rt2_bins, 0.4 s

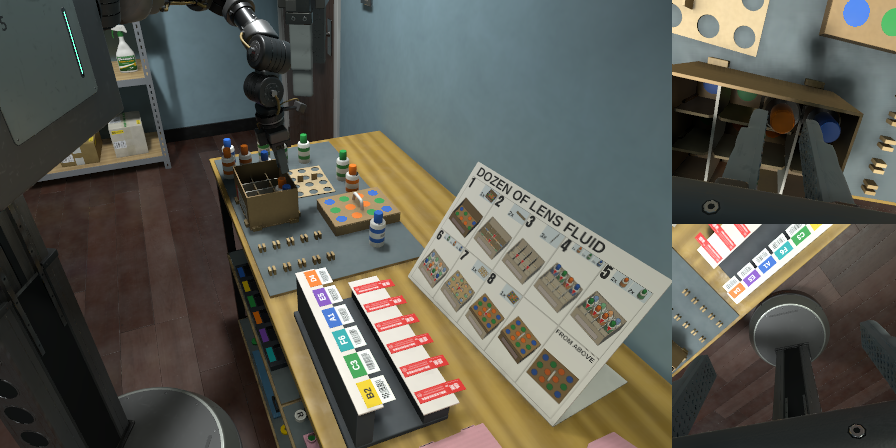R 521 -82 562, 0 0 -100, 0 -100 0, 110. L 365 448 145, 14 7 -99, 45 -89 0, 26. Base. Camera 599 -632 730, -7 81 -58, 100 9 1

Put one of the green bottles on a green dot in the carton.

0 128 128 128 128 128 128 0 171 183 135 122 139 128 154 128 128 128
